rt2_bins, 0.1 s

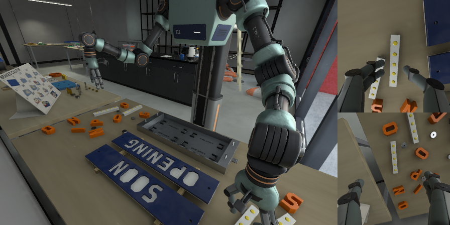R 529 -333 203, 0 0 -100, 0 100 0, 126, tips 0 -75 146, 12 74 147, -12 74 147. L 449 573 64, 0 3 -100, -4 -100 -3, 39, tips 0 29 146, 12 -28 147, -12 -28 147. Base. Camera 746 618 479, -56 -68 -46, -78 62 3

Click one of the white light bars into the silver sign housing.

0 128 128 128 128 128 128 0 128 128 128 128 128 128 128 128 128 128 128 128 128 128 128 175 128 128 128 128 128 128 128 128 128 128 128 128
